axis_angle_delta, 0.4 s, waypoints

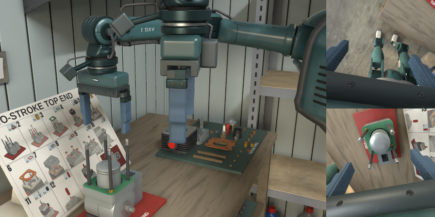R 561 -63 256, 0 -1 -100, 93 -36 0, 103. L 357 179 359, 0 0 -100, 0 -100 0, 110. Base. Camera 307 642 516, 16 -94 -29, -99 -17 0

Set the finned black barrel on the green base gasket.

right position: -1.6 -5.6 -1.4; rotation: -0.01 0.01 1.00 0.5
left position: 0.0 0.0 0.0
base: 0.0 0.0 0.0
